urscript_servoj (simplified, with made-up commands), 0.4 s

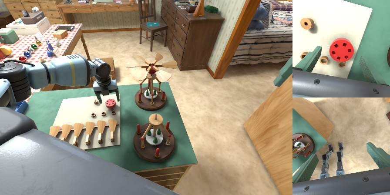R joints 126 41 -91 89 -73 103 -129, 490 -234 408, 0 0 -100, 0 -100 0, 110. L joints 91 52 -98 73 88 -71 52, 526 416 67, 0 0 -100, 51 -86 0, 86. Torso joints 491. Base. Camera 123 31 616, 65 26 -71, 38 -93 0
right: servoj([2.1987, 0.7072, -1.5861, 1.5576, -1.2797, 1.8041, -2.2593])
right: rq_move(0)
left: servoj([1.5899, 0.9118, -1.7086, 1.2780, 1.5312, -1.2305, 0.9138])
left: rq_move(56)
set_torso([0.491])
set_base([0.000, 0.000, 0.0000])

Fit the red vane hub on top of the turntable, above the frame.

right: servoj([2.1983, 0.7066, -1.5862, 1.5567, -1.2798, 1.8041, -2.2596])
left: servoj([1.5782, 0.9037, -1.7077, 1.2614, 1.5292, -1.2191, 0.9069])
